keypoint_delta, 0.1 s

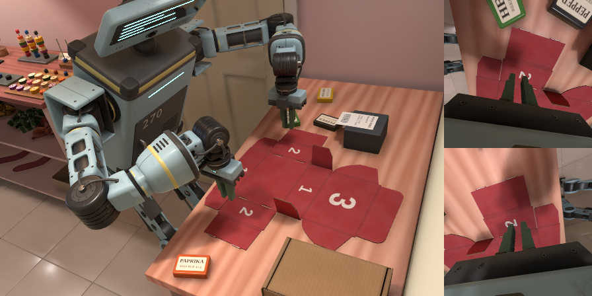R -96 728 774, 5 100 4, -80 2 60, 14. L 107 729 1072, -2 100 -7, 84 -2 -54, 14. Base. Camera 1672, -9 59 80, 99 15 0

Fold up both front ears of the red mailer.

R447529518490500486491500487 L466529543507501514506501512
